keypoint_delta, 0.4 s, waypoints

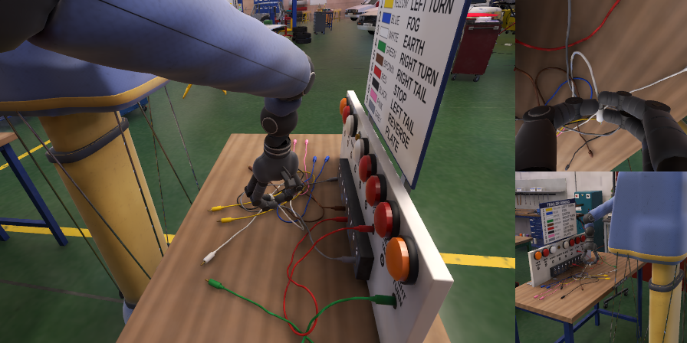R 15 459 577, -6 98 19, -95 0 -30, 1, tips 0 -15 159, 15 5 159, -15 13 160. Base. Camera 538, -3 53 85, 100 6 0

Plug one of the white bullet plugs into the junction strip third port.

R515503532524500487533500510t500509495i500495497m500492496 B500500500
